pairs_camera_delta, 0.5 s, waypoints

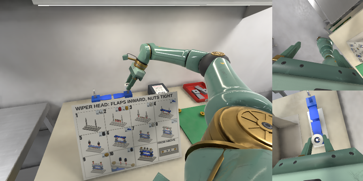R -44 -27 672, -49 78 40, -24 -56 79, 35. L -484 174 41, 0 81 58, 66 -44 61, 110. Base. Head -49 35. Camera 567, 0 -81 -58

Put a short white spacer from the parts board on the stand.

R: position x=+0 y=+24 z=+17 rotation rx=+0.1 ry=+0.0 rz=+0.1 grip=-10 | L: position x=+0 y=+0 z=+0 | base forward=+0 left=+0 turn_left=+0.0 | head pan=+0.1 tilt=+0.1
